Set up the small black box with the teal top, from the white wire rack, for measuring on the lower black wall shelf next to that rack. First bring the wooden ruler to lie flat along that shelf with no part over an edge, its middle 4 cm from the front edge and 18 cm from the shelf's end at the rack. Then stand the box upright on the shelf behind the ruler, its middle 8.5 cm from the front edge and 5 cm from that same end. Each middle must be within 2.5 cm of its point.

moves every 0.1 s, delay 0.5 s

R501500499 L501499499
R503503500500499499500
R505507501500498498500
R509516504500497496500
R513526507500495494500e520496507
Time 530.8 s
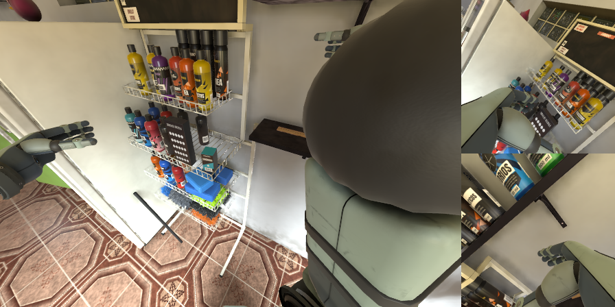C540 R554506354427506568568516572080t513490603i518589604m503590605r489590602e523508266 L428541314573505568568492428081t513510603i518411604m503411605r489410602e386547199

R516535509500493492500e529495509
R519540510500492490500e535496515
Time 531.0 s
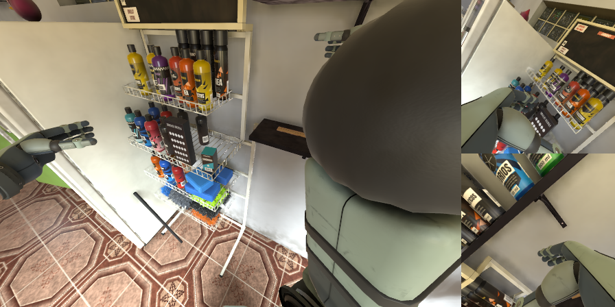C540 R554506354426506567568516572080t513490603i518589604m503590605r489590602e523508266 L428541314573505568568492428081t513510603i518411604m503411605r489410602e386547199

R520543511500491489500e541498515
R520542512500491489500e542501518
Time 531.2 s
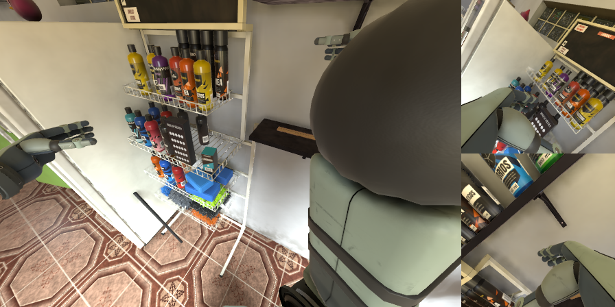C540 R555510355425508566566514574080t513490603i518589604m503590605r489590602e526508267 L428541314573505568568492428081t513510603i518411604m503411605r489410602e386547199

R519542512499492489500
R519543511499492488500e539508520
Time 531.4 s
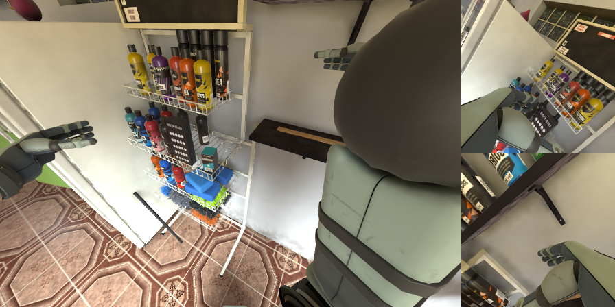C540 R559517357423513562563510577080t513490603i518589604m503590605r489590602e532506269 L428541314573505568568491428081t513510603i518411604m503411605r489410602e386547199

R518543511500491489500e541511517
R518541511500491489500
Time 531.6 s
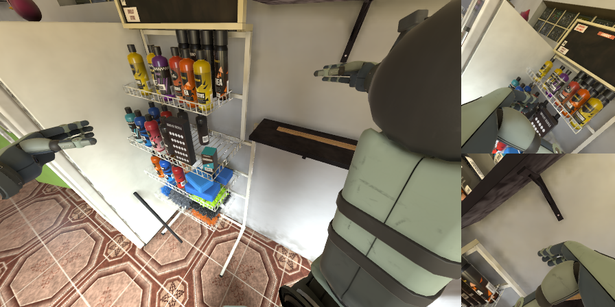C540 R564529360419521555557504582080t513490603i518589604m503590605r489590602e541506272 L428541314573505568568492428081t513510603i518411604m503411605r489410602e386546199

R518541511500492489500
R516541511500492490500
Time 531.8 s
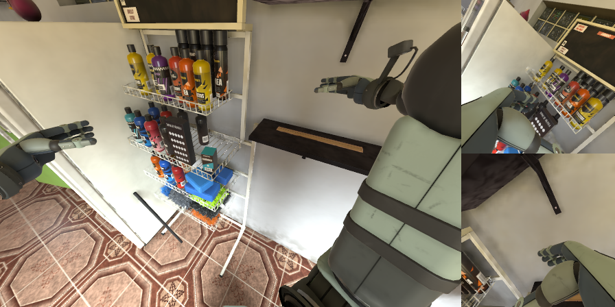C540 R568539363418528550552500585080t513490603i518589604m503590605r489590602e549507277 L428541314573505568568492428081t513510603i518411604m503411605r489410602e385547199

R513539509500493491500e529518514
R510535507500494492500e525516510
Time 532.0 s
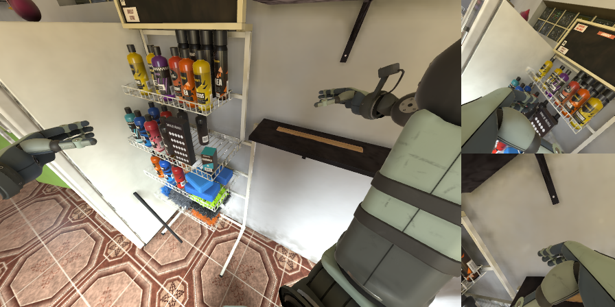C540 R571547365418534546548497588080t513490603i518589604m503590605r489590602e559509281 L428541314573505568568491428081t513510603i518411604m503411605r489410602e386547199

R508531505500495493500
R506530505500495493500
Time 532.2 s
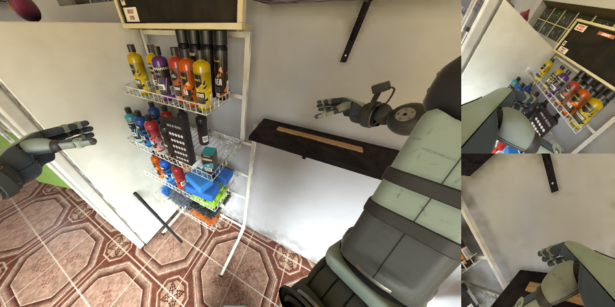C540 R575556367418541541542493591080t513490603i518589604m503590605r489590602e565513286 L428541314573505568568492428081t513510603i518411604m503411605r489410602e385547199

R504525505500496494500
R502516503500498497500
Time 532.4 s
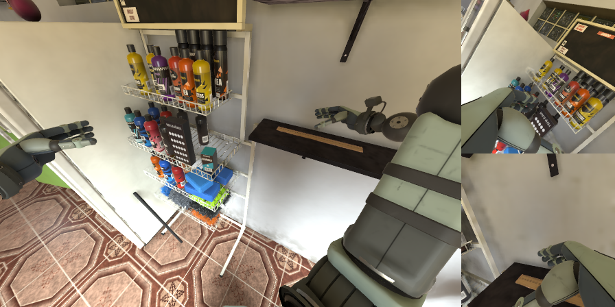C540 R578568370419548535534490593080t513490603i518589604m503590605r489590602e572517289 L428541314573505568568492428081t513510603i518411604m503411605r489410602e385546199

R501508500500499498500
R501503498
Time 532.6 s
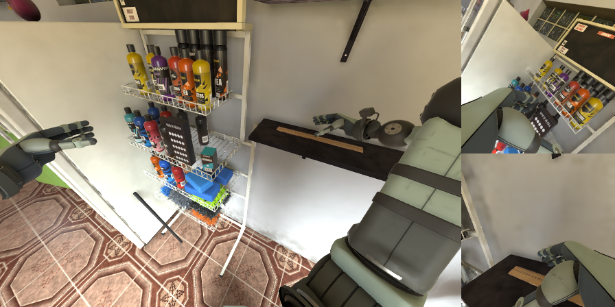C540 R580573371420551532531489594080t513490603i518589604m503590605r489590602e576521292 L428541314573505568568492428081t513510603i518411604m503411605r489410602e385547199

R500500498
hold
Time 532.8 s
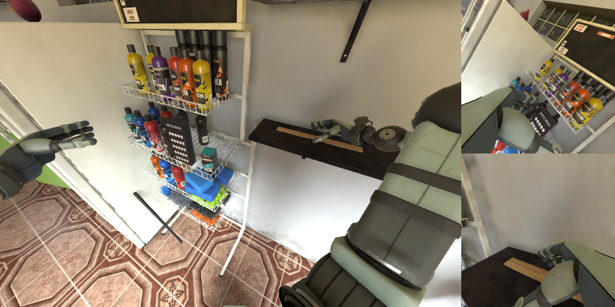C540 R581579372421554530527488595080t513490603i518589604m503590605r489590602e578524295 L428541314573505568569492428081t513510603i518411604m503411605r489410602e385547199

hold
hold
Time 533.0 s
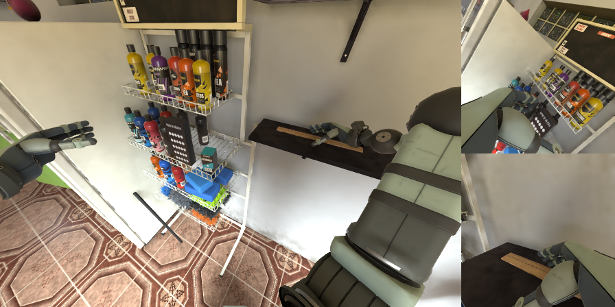C540 R581582373422556529526487596080t513490603i518589604m503590605r489590602e579526296 L428541314573505568569491428081t513510603i518411604m503411605r489410602e385547199

hold
hold
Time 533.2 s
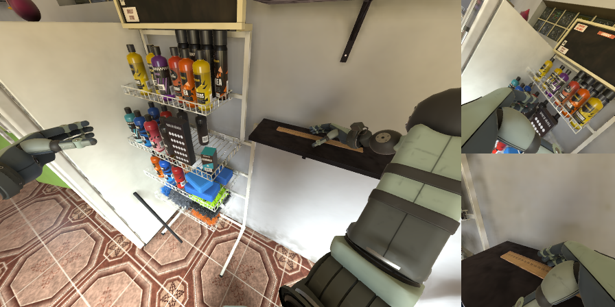C540 R581582373422556529526487596080t513490603i518589604m503590605r489590602e580526297 L428541314573505568568492428081t513510603i518411604m503411605r489410602e385547199

R500498497
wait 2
R499499498
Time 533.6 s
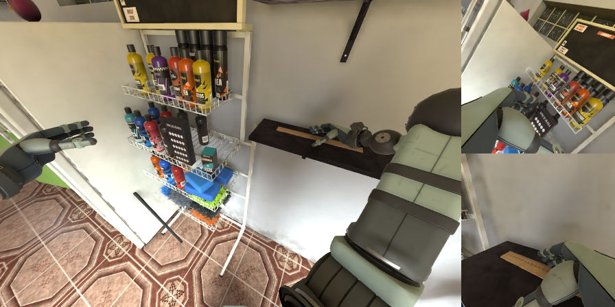C540 R581582373422556529526487596080t513490603i518589604m503590605r489590602e579526297 L428541314573505568568492428081t513510603i518411604m503411605r489410602e385547199

hold
hold
R500501498
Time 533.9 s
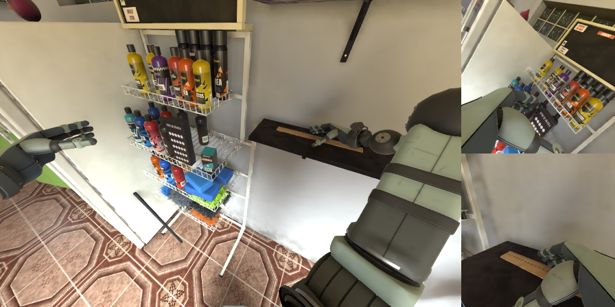C540 R581582372422556529526487596080t513490603i518589604m503590605r489590602e579526296 L428541314573505568568492428081t513510603i518411604m503411605r489410602e385547199

R500504497
R499505497
R499504497
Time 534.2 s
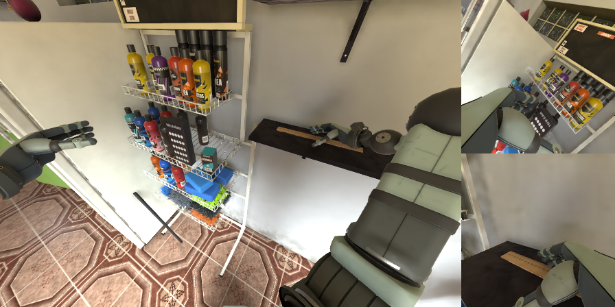C540 R581582372422556529526487596080t513490603i518589604m503590605r489590602e579525296 L428541314573505568568492428081t513510603i518411604m503411605r489410602e385547199

R499504497
R499505497
R499505498
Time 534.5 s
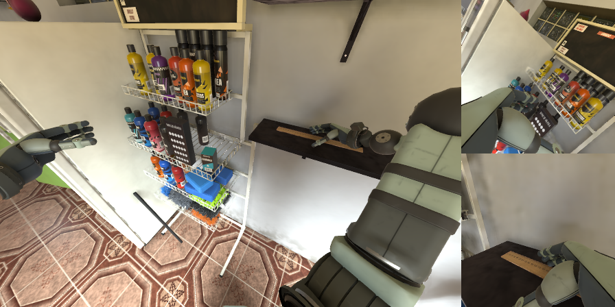C540 R581582372422556529526487596080t513490603i518589604m503590605r489590602e580526297 L428541314573505568568492428081t513510603i518411604m503411605r489410602e385547199

R500498499
R500497499
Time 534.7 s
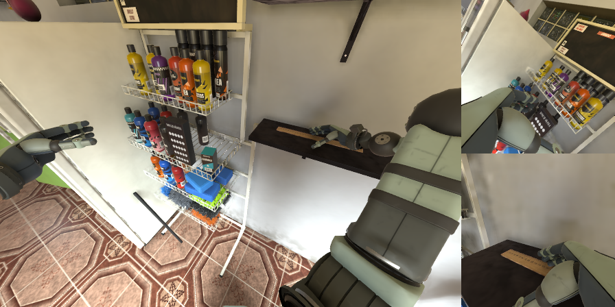C540 R581584372422556529526487596080t513490603i518589604m503590605r489590602e580526297 L428541314573505568568492428081t513510603i518411604m503411605r489410602e385547199

hold
hold
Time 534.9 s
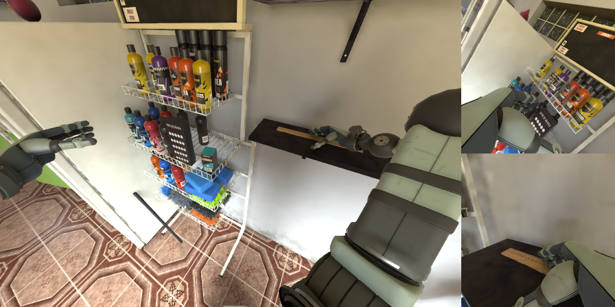C540 R581585372422556529526487596080t513490603i518589604m503590605r490590602e580526297 L428541314573505568568492428081t513510603i518411604m503411605r489410602e385547199

hold
hold
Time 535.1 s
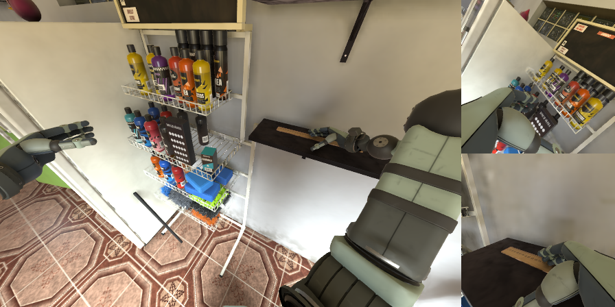C540 R581585372422556529526487596080t513490603i518589604m503590605r491591602e580527297 L428541314573505568568492428081t513510603i518411604m503411605r489410602e385547199

R500501498
R499504498
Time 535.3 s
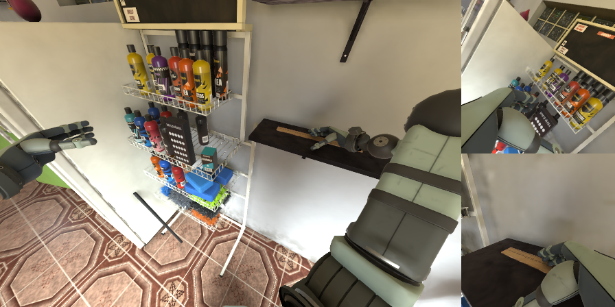C540 R581585372422556529526487596080t513490603i518589604m503590605r490590602e580526297 L428541314573505568568492428081t513510603i518411604m503411605r489410602e385547199

R495503497500499500500
R489502495
R480502492r497497501
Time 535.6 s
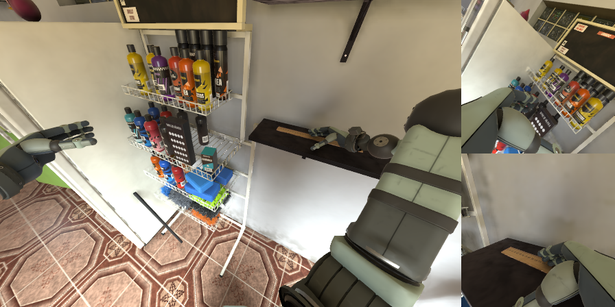C540 R581585372422556529526487596080t513490603i518589604m503590605r490590602e580526297 L428541314573505568568492428081t513510603i518411604m503411605r489410602e385547199

R473501489
R470501488r497495502
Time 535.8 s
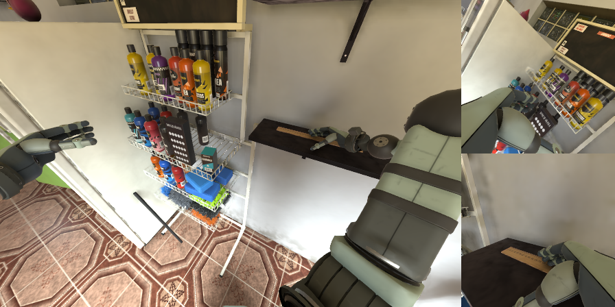C540 R581585372422556529526487596080t513490603i518589604m503590605r491591602e580527297 L428541314573505568568492428081t513510603i518411604m503411605r489410602e385547199

R470501487r496494502
R470501487r496493502
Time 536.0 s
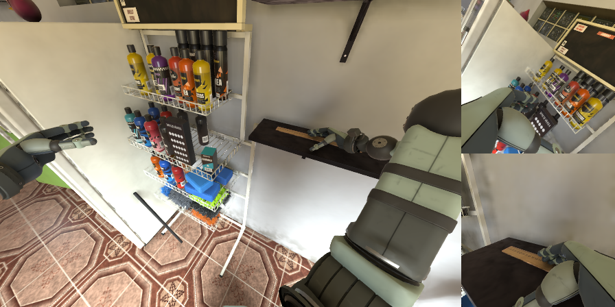C540 R578586371422556529526486596080t513490603i518589604m503590605r492593601e579526297 L428541314573505568569492428081t513510603i518411604m503411605r489410602e385547199

R471502488
R473502489r497492503
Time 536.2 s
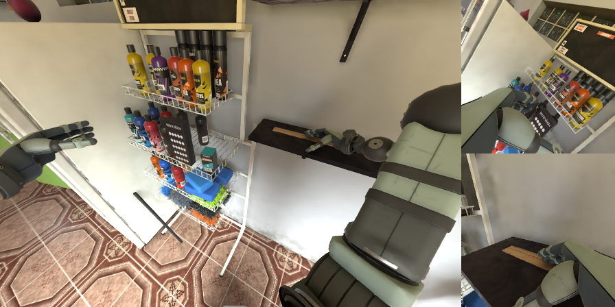C540 R573586369422556529526486596080t513490603i518589604m503590605r491594601e575523297 L428541314573505568569492428081t513510603i518411604m503411605r489410602e385547199

R477502490
R484503493r496492503
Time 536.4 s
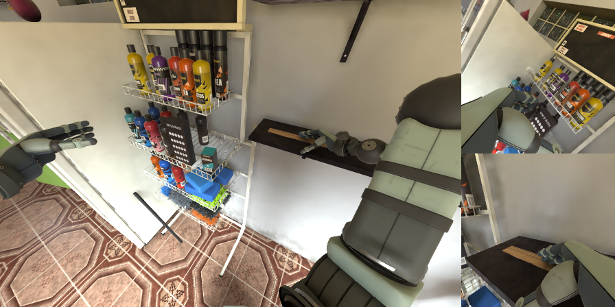C540 R566585366422556530526486595080t513490603i518589604m503590605r491593601e571521296 L428541314573505568569492428081t513510603i518411604m503411605r489410602e385547199

R491503495
Rr496492502
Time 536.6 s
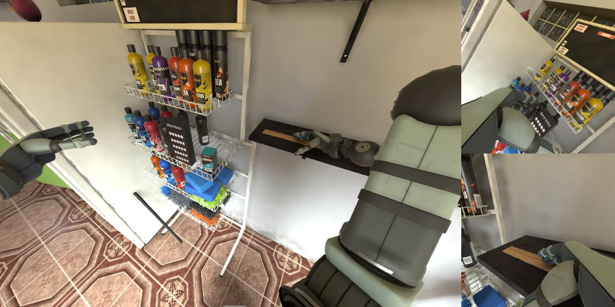C540 R560585364422555530526485595080t513490603i518589604m503590605r490593601e567519296 L428541314573505568569492428081t513510603i518411604m503411605r489410602e385547199

Rr496491502
hold
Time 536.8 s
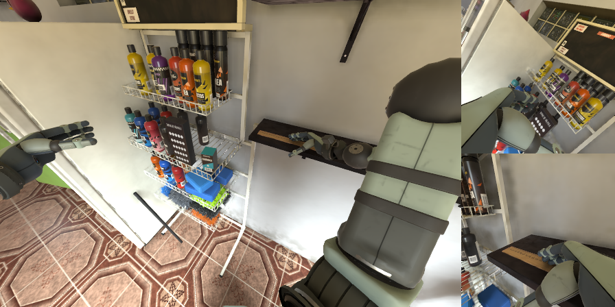C540 R556585363422555530526485595080t513490603i518589604m503590605r490592602e564517295 L428541314573505568569492428081t513510603i518411604m503411605r489410602e385547199

Rr496491502
R499502499r495491502
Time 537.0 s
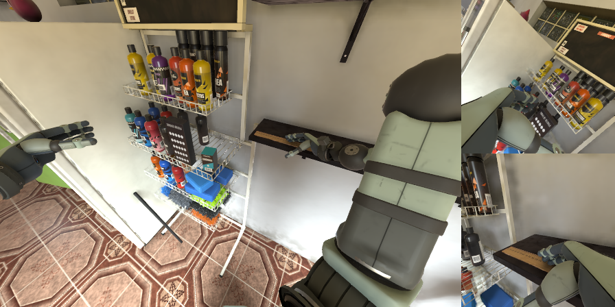C540 R554585362422555530526485595080t513490603i518589604m503590605r490592602e563517295 L428541314573505568568492428081t513510603i518411604m503411605r489410602e386547199

R499498499r495490502
R500493499
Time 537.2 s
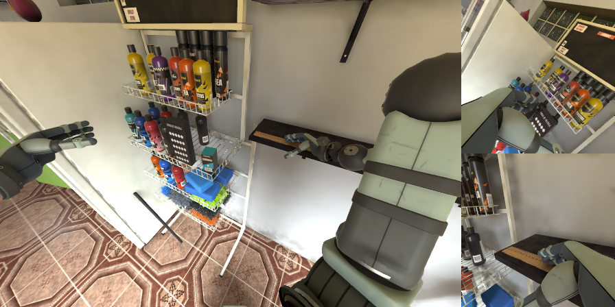C540 R554585362422555530526485595080t513490603i518589604m503590605r490592602e562516295 L428541314573505568568492428081t513510603i518411604m503411605r489410602e385547199

R500487499498500500500
R498482499r498497501
R488479500498500499500r502505500e475491492
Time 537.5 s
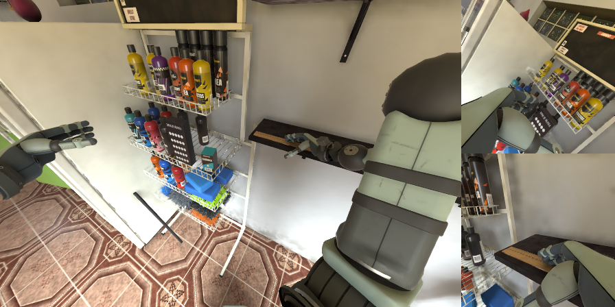C540 R554585362422555530526485595080t513490603i518589604m503590605r490591602e562516294 L428541314573505568568492428081t513510603i518411604m503411605r489410602e385547199

R476480501497500498500r504507499e463491493
R463489504496500498500r504507498
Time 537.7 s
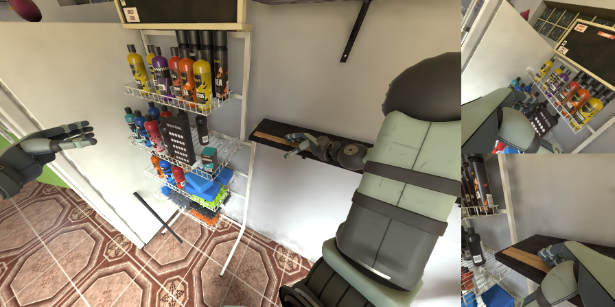C540 R554584362422556529526486596080t513490603i518589604m503590605r487585603e561516293 L428541314573505568568492428081t513510603i518411604m503411605r489410602e385547199

R455499505496500497500
R451504506496500497500
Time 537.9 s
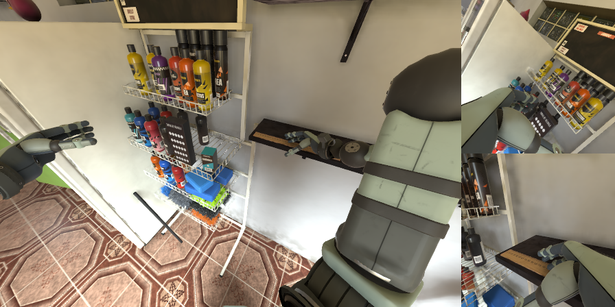C540 R554581362422556529526487596080t513490603i518589604m503590605r486582603e559514291 L428541314573505568568492428081t513510603i518411604m503411605r489410602e385547199

R451507506496501497500
R452509506496501497500
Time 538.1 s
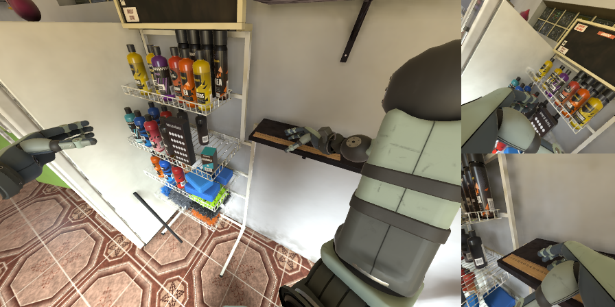C540 R548576363423558527525488596080t513489603i518589604m503590605r487586603e550512290 L428541314573505568568492428081t513510603i518411604m503411605r489410602e385547199

R452509506496500497500r500499500
R453512508497500498500t500505501i500497501m500498500
